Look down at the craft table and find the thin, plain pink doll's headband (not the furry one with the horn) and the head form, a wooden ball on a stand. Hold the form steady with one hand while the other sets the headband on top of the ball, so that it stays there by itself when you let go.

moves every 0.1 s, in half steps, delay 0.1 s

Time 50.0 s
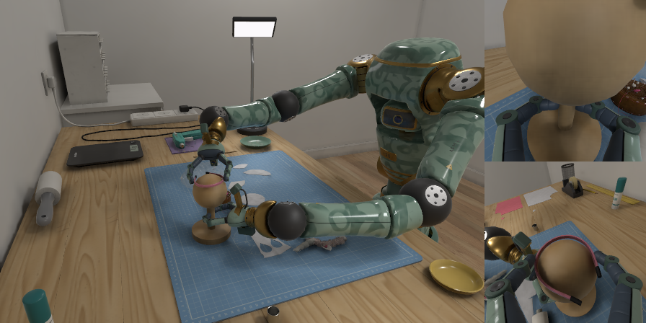C523 R488573400500541409401511505055t500466597i500532597e533557484 L487591399415521548549500587011t500512586i500491584e587577387

R503496503500502500500t500501500i500498500
R503496503501508501500
R504496504501516501500
R505496503500526503500i500499500
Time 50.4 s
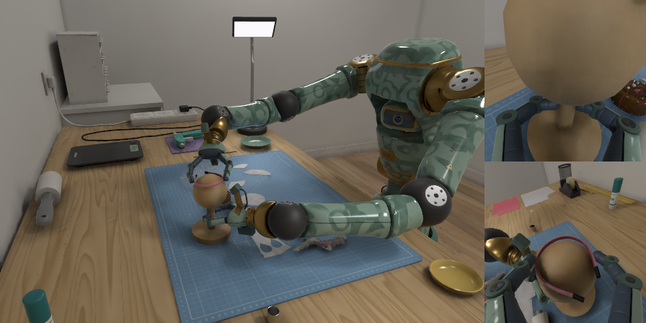C523 R488572400494541409401510511055t500466597i500532597e533558487 L487591399415521548549500587011t500512586i500490585e587577387

R507496502501532504500t500501500e488494535 Lt500484484i500521486
R510498502503536503500
R510500502503536503500
R508498500501536504500
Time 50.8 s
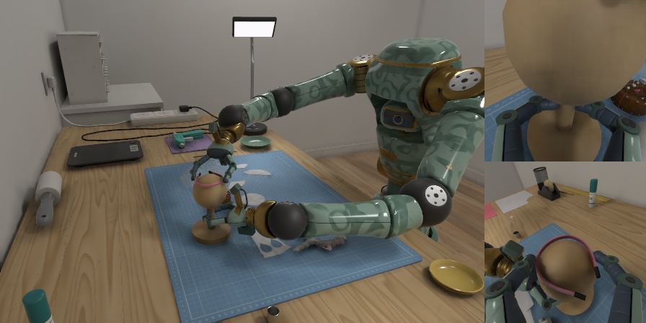C523 R489572400470542414407506536055t500466597i500532597e530555494 L487591399415521548549500587011t500512585i500490585e587577387

R507498499501536501500
R507498499501538501500
R506498500503538503500t500500499
R504498502503538503500t500499500
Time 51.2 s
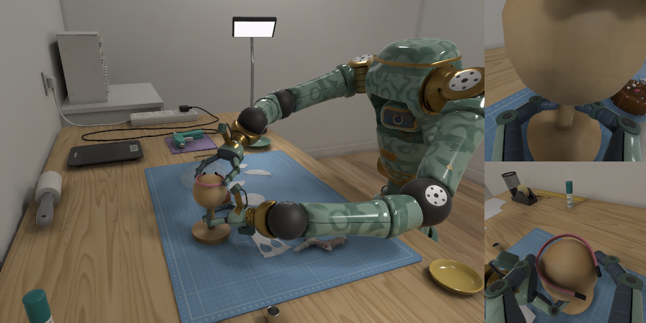C523 R489572400447543427420504560056t500466596i500532597e532559492 L487591399415521548549500587011t500512585i500490585e587577387

R504496499503538503500t500500501
R504498499503534503500t500501500i500498500
R503500500503528503500t500502500
R501500501501516501500i500498500
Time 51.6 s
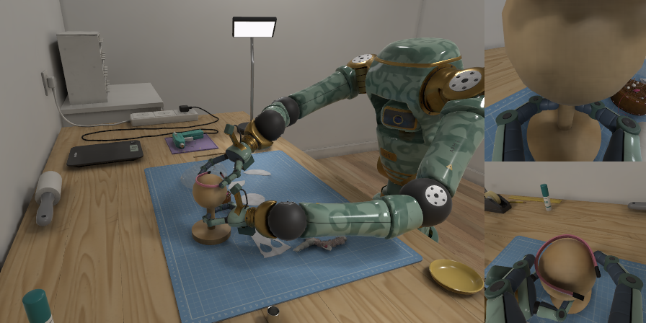C523 R490572400430543443437501578056t500465596i500532597e535562485 L487591399415521548549500587011t500512585i500490585e587577387

hold
hold
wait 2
R501498501
hold
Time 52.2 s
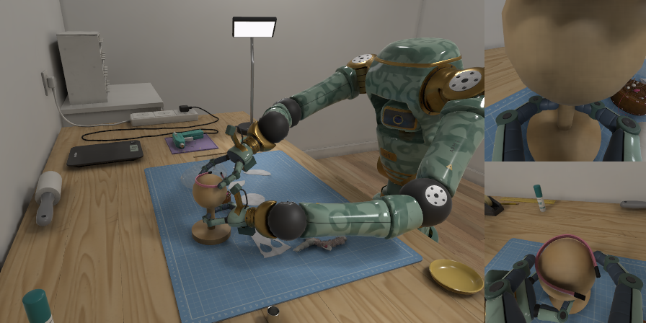C523 R489572400429543445439501579055t500465596i500532597e535562485 L487591399415521548549500587011t500512585i500490585e587577387

hold
hold
R501500501t500501500i500499500
Rt500499500i500501500
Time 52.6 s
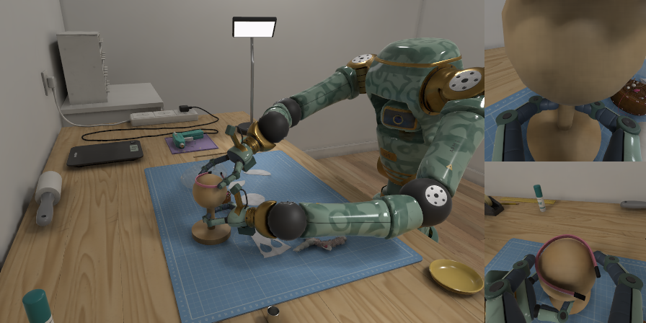C523 R489573400429543445439501579055t500465596i500532597e535562485 L487591399415521548549500587011t500512585i500490585e587577387

Rt500496500i500504500
Rt500494500i500507500
Rt500495500i500506500
Rt500498500
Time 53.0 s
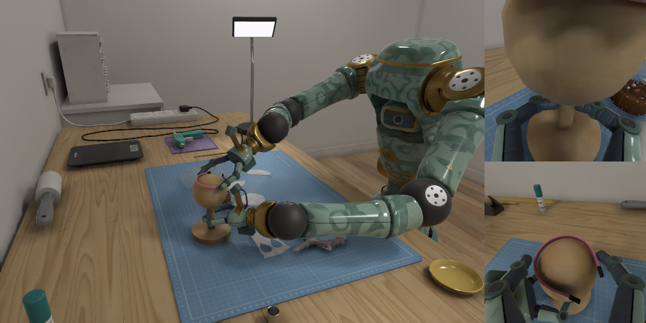C523 R489573400429543445439501579067t500460596i500538597e535562484 L487591399415521548549500587011t500512585i500490585e587577387

hold
Rt500501500
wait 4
R501494501
R501490501 Lt500485484i500521487
R503480503
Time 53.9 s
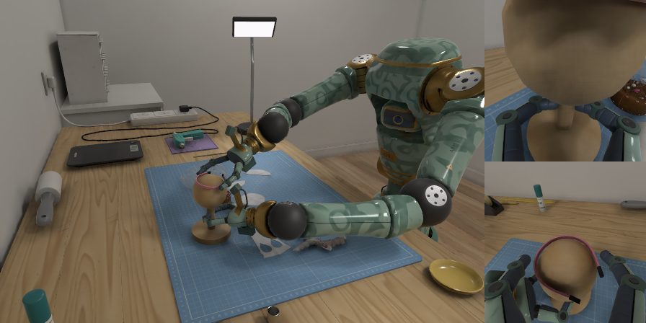C523 R489572400429543445439501579068t500460596i500539597e535562484 L487591399415521548549500587011t500512585i500490585e587577387

R503476503
R500484503
hold
hold
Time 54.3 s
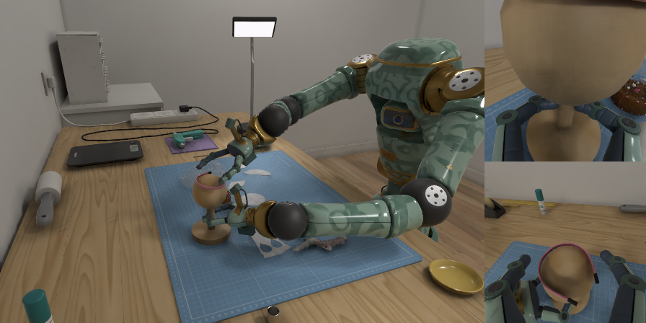C523 R489569400429543445439501579068t500460596i500539597e534561484 L487591399415521548549500587011t500512585i500490585e587577387

R503498503500498500500t500501500i500499500
R501498504501486499500t500511500i500489500
R500498506504472499500t500511501i500483501
R498498507504464499500t500502500i500497500e486482529
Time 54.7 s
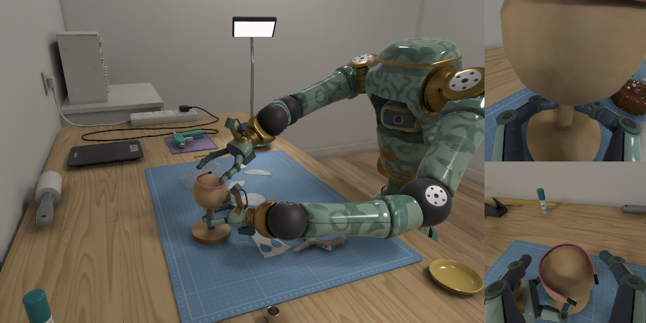C523 R489569400433544440433500575056t500466597i500533597e533560487 L487591399415521548549500587011t500512585i500490585e587577387

R500498506503462497500t500501500i500496500
R500498506503464497500t500516497i500473491
R500500506504464499500t500500499i500499499 Li500522485
R500498506504464499500t500499500i500501500
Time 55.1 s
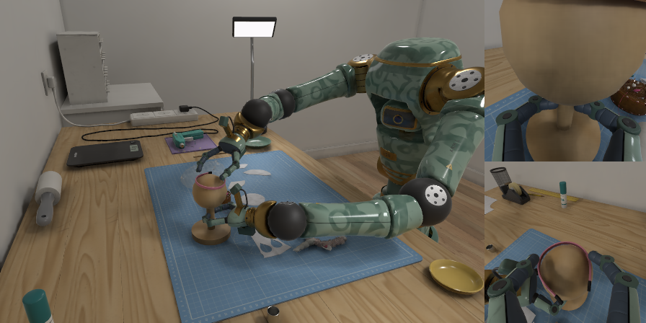C523 R489569400453547425415500553028t500477596i500516595e531556492 L487591399415521548549500587011t500511585i500490586e587577387

R500498506503464497500i500514502
R500498506503464497500
R500498506503468497500
R503496503500480500500
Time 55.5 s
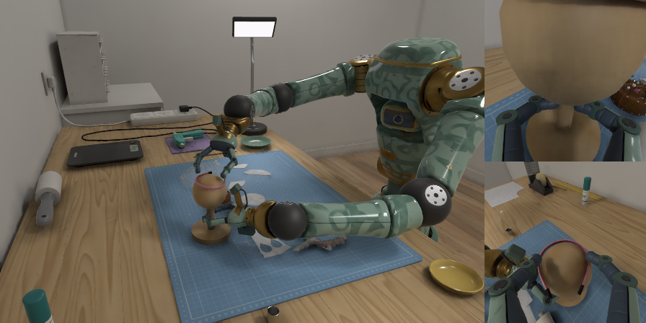C523 R489569401474550417404500529044t500471597i500527597e530553492 L487591399415521548549500587011t500511585i500490586e587577387

R504498502500492500500
hold
hold
R508502500503506513500e497488508
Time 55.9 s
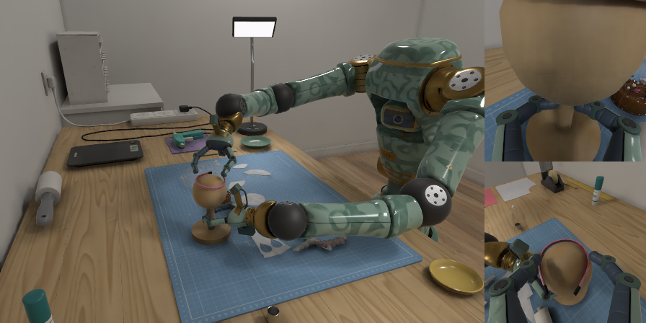C523 R489569401480550416403500524046t500472597i500528596e530553492 L487591399415521548549500587011t500511585i500490586e587577387

R513504499506512522500
R510504502503508516500
R505504503
R504506502
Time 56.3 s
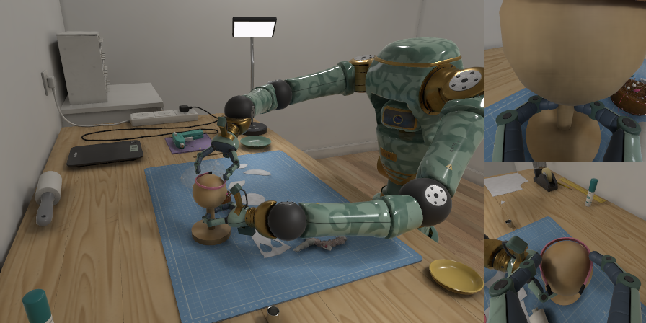C523 R490570401470550418405489529046t500472597i500528596e529551494 L487591399415521548549500587011t500511585i500490586e587577387

hold
hold
R503500503
hold
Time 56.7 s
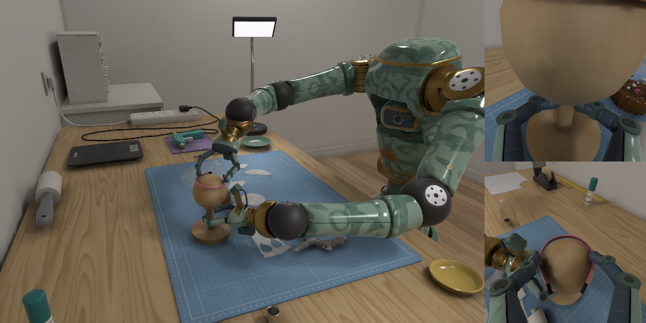C523 R490571401470550418405489529046t500472597i500528596e529552494 L487591399415521548549500587011t500511585i500490586e587577387

hold
hold
hold
hold
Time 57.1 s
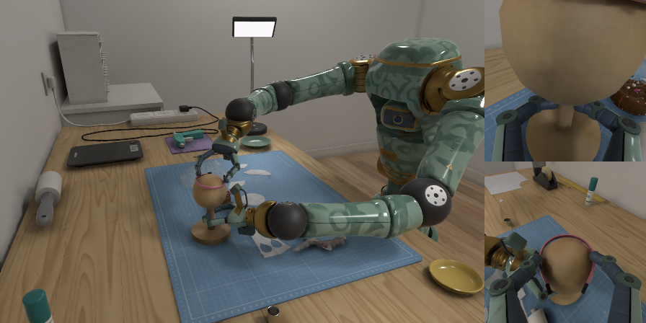C523 R490571401470550418405489529046t500471597i500529596e529552494 L487591399415521548549500587011t500511584i500490586e587577387

hold
Ri500499501
hold
hold
Ri500499500 Lt500485486i500522484
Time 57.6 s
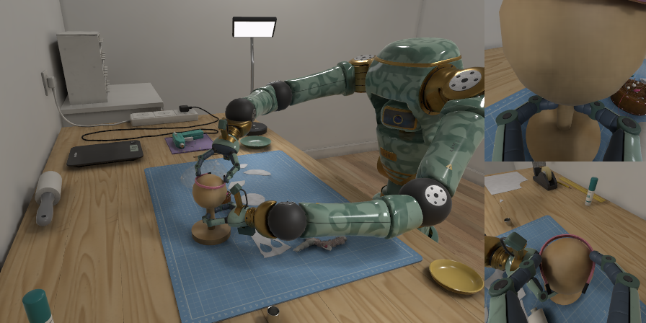C523 R490571401470550418405489529046t500471597i500529597e529552494 L487591399415521548549500587011t500511585i500490586e587577387

hold
R501498501t500498500i500501500
hold
R500500503499502499500i500502500
R501500504499502496500
R502502509498500494500
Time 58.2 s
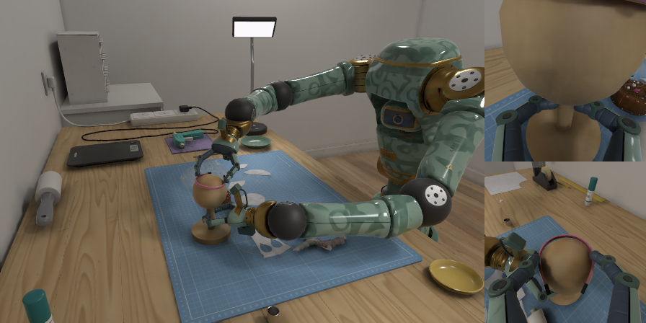C523 R490571401470549418405490529049t500470597i500530597e529552494 L487591399415521548549500587011t500511585i500490586e587577387

R501504510498500491500
R502506511498500491500
R505506512499500493500
R503506513498500494500i500499499
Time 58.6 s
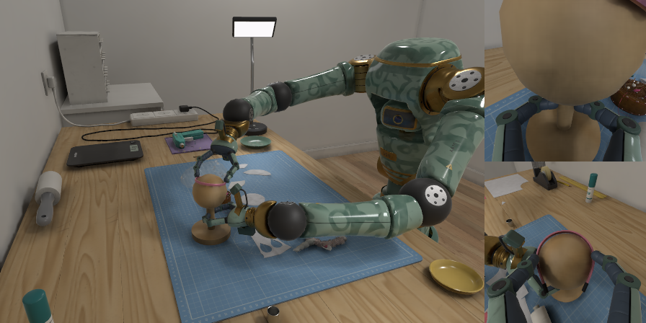C523 R490572403473550418404496529051t500469597i500531597e529553495 L487591399415521548549500587011t500511585i500490586e587577387

R504506510498500494500t500503500i500496500
R504506507t500509499i500488499
Rt500512499i500484498
Rt500507499i500489499
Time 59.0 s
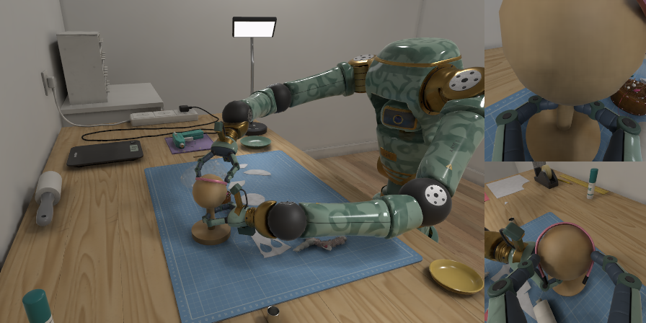C523 R490574404474550417404500529047t500472596i500529597e529554497 L487591399415521548549500587011t500511585i500490586e587577387

Rt500505500i500491500
Rt500503500i500494500
Rt500502500i500496500 Lt500486487i500522483
Rt500501500i500497500
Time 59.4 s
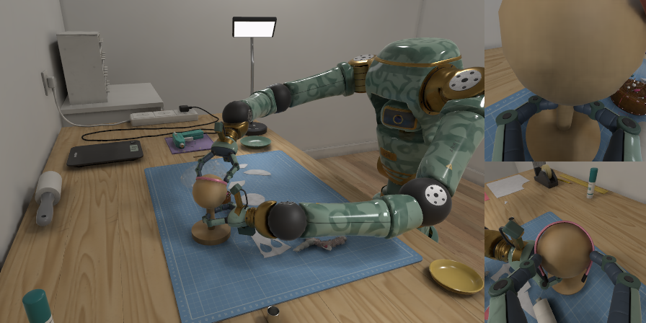C523 R490574405474550417404500529046t500472596i500529597e529554497 L487591399415521548549500587011t500511584i500490586e587577387

Ri500498500
Rt500501500i500499500
Rt500500499
Rt500499500i500500501
R504500499t500497500i500501500
Ri500502500
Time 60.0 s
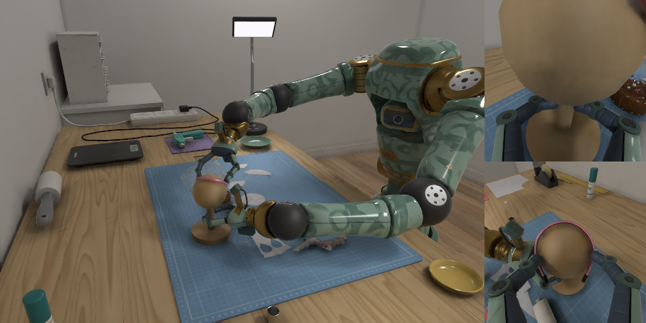C523 R490574404474550417404500529048t500471596i500530597e529554497 L487591399415521548549500587011t500511584i500490586e587577387

Rt500497500
hold
hold
R504498502
hold
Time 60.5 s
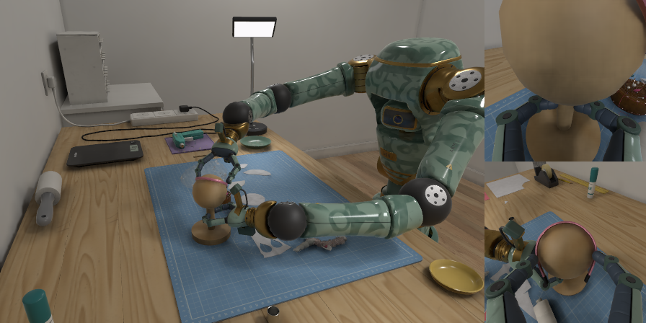C523 R490574404474550417404500529053t500468596i500532597e529554497 L487591399415521548549500587011t500511584i500490586e587577387

hold
R503494503t500501500i500499500
R502490506t500510500i500485499
R501488501t500519497i500472494 Li500522482
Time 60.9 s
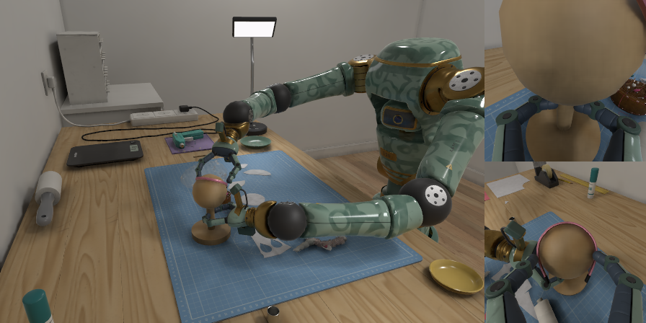C523 R490573404474550417404500529047t500471596i500529597e529554497 L487591399415521548549500587011t500511584i500490586e587577387

R499490496t500524494i500467489
R502496493t500493501i500507501
R502504493t500487501i500513501
R502508493t500484501i500518502
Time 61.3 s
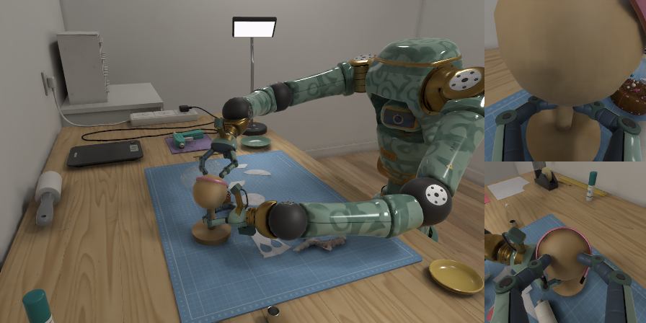C523 R490572404474550417404500529038t500474596i500523596e529553496 L487591399415521548549500587011t500511584i500490586e587577387

R502504496t500492500
R503500500t500500501i500504500
Rt500503500i500499500
Ri500497500
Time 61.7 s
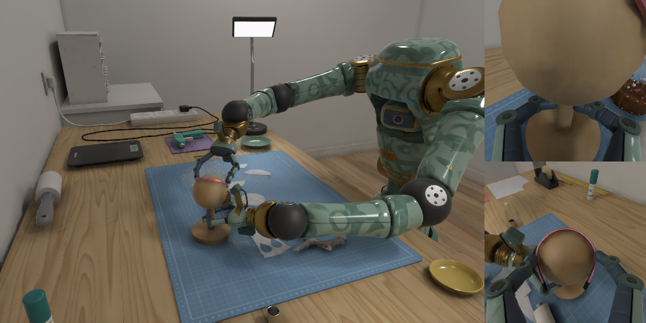C523 R490573403475550417404500529052t500469596i500532597e529554495 L487591399415521548549500587011t500511584i500490586e587577387

Rt500503500
Ri500497500
R501502501 Lt500486489i500522481
R501504499i500497500
Rt500502500i500497500
hold
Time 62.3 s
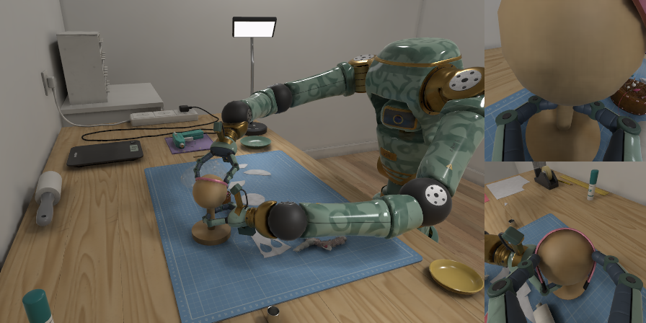C523 R490573403474550417404500529049t500471596i500531596e529554495 L487591399415521548549500587011t500511584i500490586e587577387

hold
Ri500496501
Rt500496500i500501501
R502504496t500495500i500502501
R502506490t500494500
R502504490t500495500i500502500
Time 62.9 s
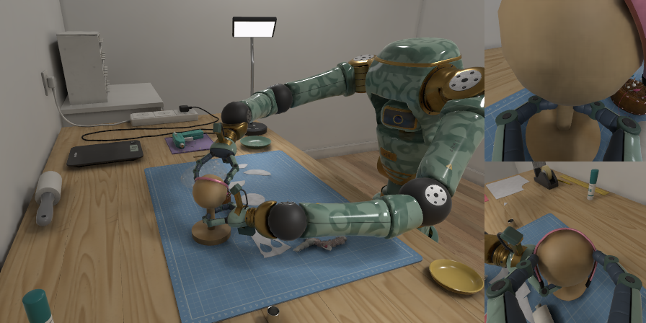C523 R489574402474550417404500529055t500467596i500533597e530554494 L487591399415521548549500587011t500511584i500490586e587577387

R502502493t500496500i500502500
R502502496
hold
Rt500501500
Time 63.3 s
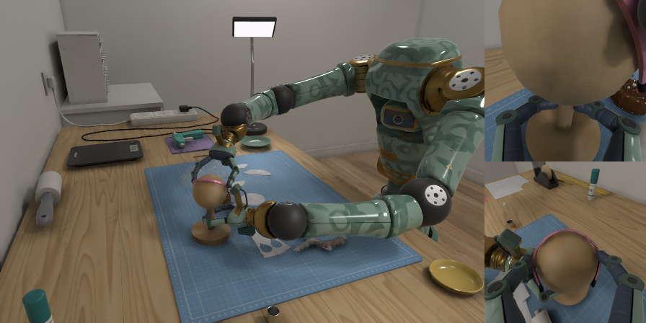C523 R489574401474550417404500529061t500463596i500535597e530554492 L487591399415521548549500587011t500511584i500490586e587577387

Rt500502500 Li500522480
Rt500503500i500498500
R504496507499496496500t500508500i500490500
R505492512498494494500t500514500i500481499
R505494514499494496500t500517499i500474497
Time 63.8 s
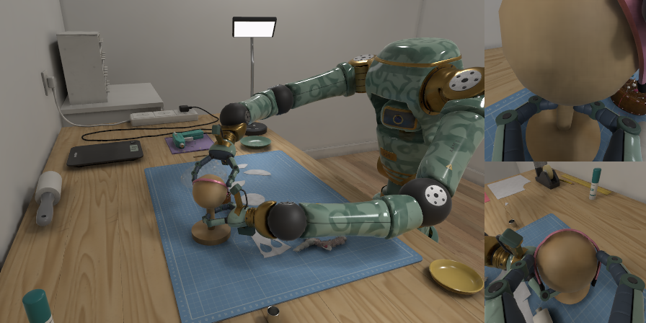C523 R489574401477550416404502527053t500468596i500532597e530554493 L487591399415521548549500587011t500512584i500490586e587577387

R503500516499498499500t500497500i500502500
R502508511500502500500t500493500i500506500
R502510506501502501500t500491500i500508500
R503502503500502503500t500496500
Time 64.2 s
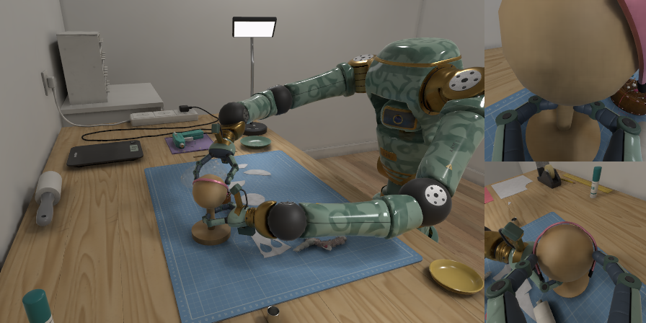C523 R489575403478550416404502527058t500465597i500534597e530555495 L487591399415521548549500587011t500512584i500490586e587577387

Rt500500499i500501500
Rt500502500i500499500
hold
Lt500486490i500522479
R503498500501502501500
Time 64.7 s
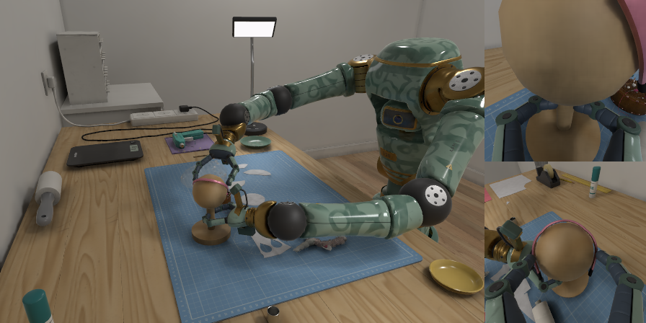C523 R489575404477550416404502528058t500465596i500535597e530555495 L487591399415521548549500587011t500512584i500490586e587577387

R504500499501506504500
R506502498502510509500
R506502498504512510500
R507502496503514513500
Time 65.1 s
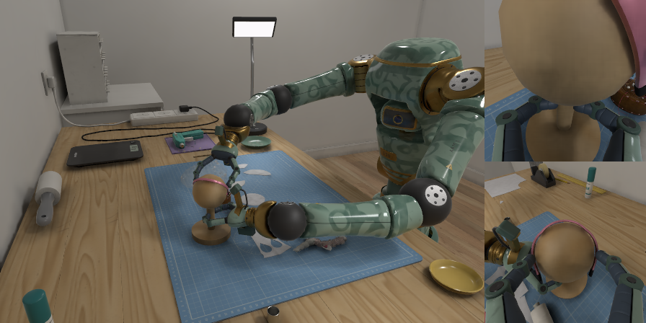C523 R490575403469550419406496534059t500465596i500535597e530555495 L487591399415521548549500587011t500512584i500490586e587577387

R509502498505518517500e500500494
R509502498505520517500
R509502498505520517500t500504500i500492500
R507500499503520519500t500507500i500488500
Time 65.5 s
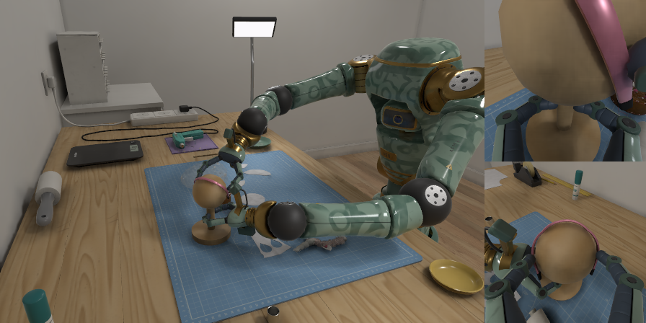C523 R491576402452547426413483546058t500466596i500535597e530557494 L487591399415521548549500587011t500512584i500490586e587577387

R506500498503520519500
R504500499502512511500t500507500i500489499
R500500500501504504500t500507500i500489499
Rt500507500
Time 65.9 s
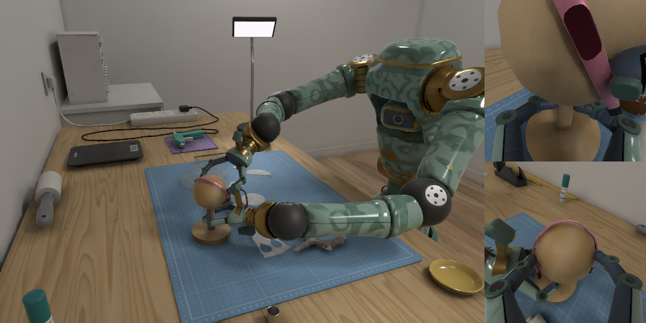C523 R491576402441544432419475553054t500467596i500532597e531559493 L487591399415521548549500587011t500511584i500490586e587577387

Rt500506500i500491500
R501498501500500500500t500504500i500494500
Lt500487491i500522478
hold
hold
R501498501
hold
L501496504
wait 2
Rt500502500i500497500
Rt500499500i500501500
Rt500498500i500503500
Rt500496500i500504500
Rt500490500i500510500
Rt500489500i500508500
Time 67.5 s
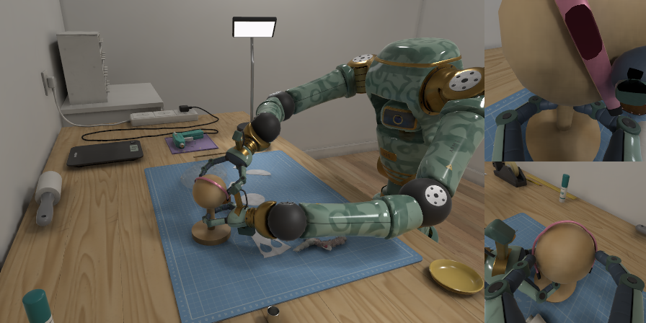C523 R491575402442544432419475553061t500464596i500536597e531559493 L487591399415521548549500587011t500512584i500490586e587577387

Rt500493500
R503498503t500499500 Lt500487492i500522477
hold
hold
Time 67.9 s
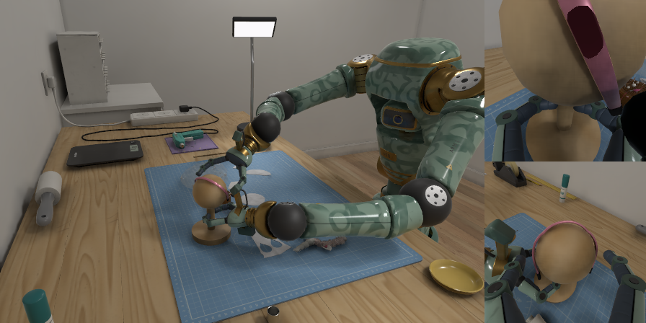C523 R492575402441544432419475553074t500457596i500542597e531559493 L487591399415521548549500587011t500512584i500490585e587577387

Rt500501500
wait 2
R502498506
R504498507499494496500
R504498510498484486500
R505498512495476480500
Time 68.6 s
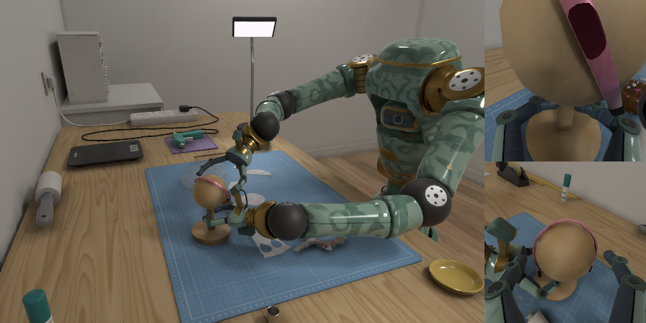C523 R492576403448546428415480549074t500457596i500542597e531558495 L487591399415521548549500587011t500512584i500490585e587577387

R506498510494476478500
R508496509494476478500
R511496509496476477500
R509496508495482483500
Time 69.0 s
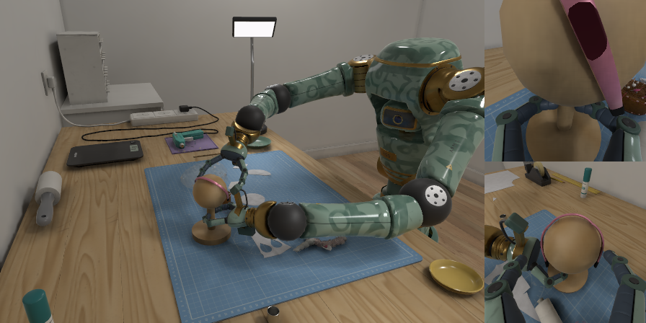C523 R494575404470550419406496533074t500457596i500542597e529554499 L487591399415521548549500587011t500512584i500490585e587577387

R505496503496492493500
hold
R504498502
hold
R500500503500498500500
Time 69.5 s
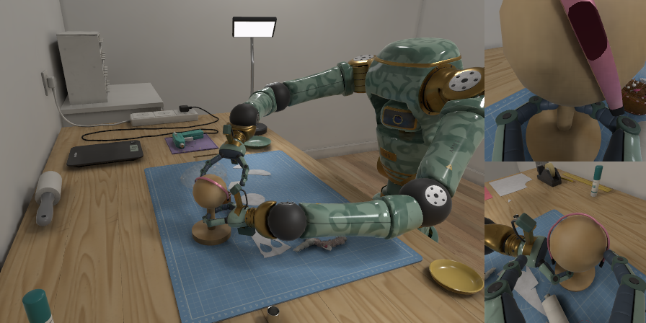C523 R494575405474550417404500529074t500457596i500542597e529554499 L487591399415521548549500587011t500512584i500490585e587577387

R496504501500496500500
R493508498500496500500
R495508497500496500500
R496508498500494500500
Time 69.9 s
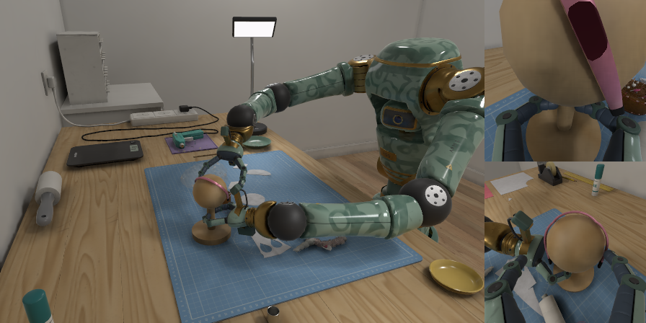C523 R493577404477550417404500527074t500457596i500542597e529555498 L487591399415521548549500587011t500512584i500490585e587577387

R496508498500494500500
R497508497500494500500
R498506494500494500500
R499502496500494500500
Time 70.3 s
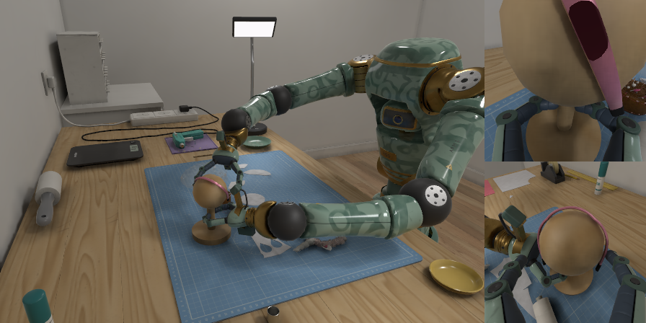C523 R491579403481550416403500522076t500457596i500544596e530556495 L487591399415521548549500587011t500512584i500490585e587577387

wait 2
R503498503
hold
R501498504t500505500i500495500
R497494511
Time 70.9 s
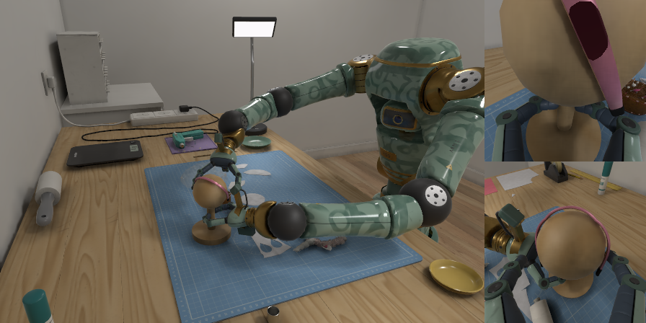C523 R491579403482550415402500520075t500457596i500543597e530556494 L487591399415521548549500587011t500512584i500490585e587577387

R493490519499502499500i500495500e495492510
R497482530499508490500t500503500i500495500
R505478536498514483500i500495500
R506482524498518477500t500502500
